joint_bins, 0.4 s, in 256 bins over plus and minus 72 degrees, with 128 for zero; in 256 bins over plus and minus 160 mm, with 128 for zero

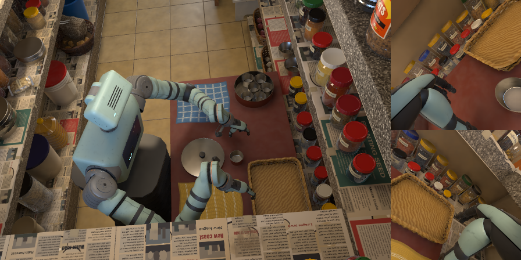R joints 64 29 -25 105 86 -141 101, 550 -110 1041, 0 0 -100, 100 0 0, 81, tips 13 -10 103, 18 89 104, 3 90 105. L joints 34 37 -22 118 62 -125 96, 501 224 901, 0 0 -100, -97 -25 0, 48, tips 13 2 105, 13 -80 106, 5 -36 63. Torso joints 242. Base. Camera 616 -570 2270, -20 49 -85, 97 21 -11

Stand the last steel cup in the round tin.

128 128 128 128 128 128 128 255 128 128 128 128 128 128 128 128 128 135 99 117 116 119 94 168 150 128 128 128 128 128 128 128 128 128 128 128 128 128
